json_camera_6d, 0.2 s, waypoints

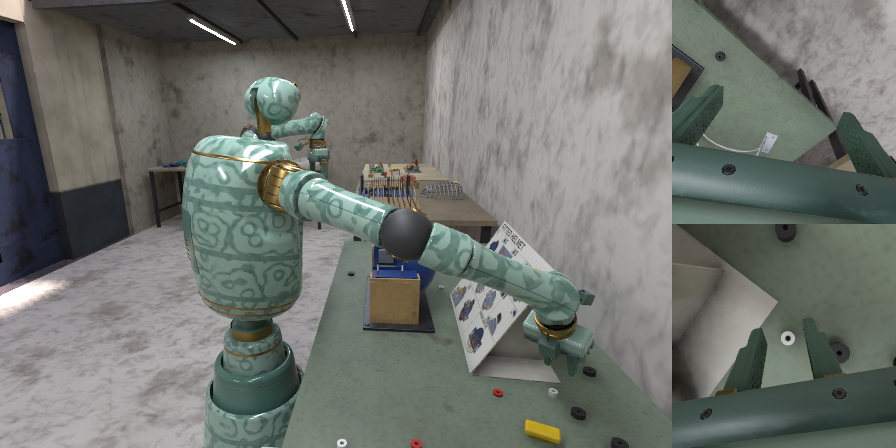R 467 291 790, 36 78 51, 63 20 -75, 36. L -70 -175 1495, 2 97 26, -39 -23 89, 110. Base. Camera 1327, -2 -97 -26
{"right": {"position": [0.467, 0.291, 0.790], "rotation": [0.688, -0.591, 0.421, 0.628, 0.196, -0.753], "gripper": 0.036}, "left": {"position": [-0.070, -0.175, 1.495], "rotation": [-0.920, 0.116, -0.374, -0.391, -0.228, 0.891], "gripper": 0.110}, "base": [0.000, 0.000, 0.000]}

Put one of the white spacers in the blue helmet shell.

{"right": {"position": [0.466, 0.310, 0.797], "rotation": [0.689, -0.594, 0.415, 0.624, 0.193, -0.757], "gripper": 0.036}, "left": {"position": [-0.070, -0.175, 1.495], "rotation": [-0.920, 0.116, -0.374, -0.391, -0.229, 0.891], "gripper": 0.110}, "base": [0.000, 0.000, 0.000]}
